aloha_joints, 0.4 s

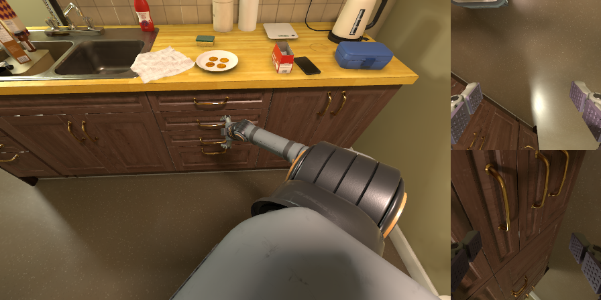R joints -10 46 88 27 -35 -43, 531 -508 711, 69 -21 -70, -52 52 -67, 106. L joints -1 136 118 132 -70 21, 402 337 1056, 0 0 -100, 0 100 0, 106. Torso joints 644. Camera 103 -56 1372, 41 -46 -79, -74 -67 0
[-0.014, 2.368, 2.060, 2.300, -1.215, 0.358, 1.00, -0.182, 0.802, 1.534, 0.469, -0.605, -0.744, 1.00, 0.644]

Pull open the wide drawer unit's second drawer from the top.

[-0.017, 2.372, 2.058, 2.303, -1.213, 0.355, 1.00, -0.102, 0.764, 1.442, 0.521, -0.601, -0.858, 0.62, 0.644]
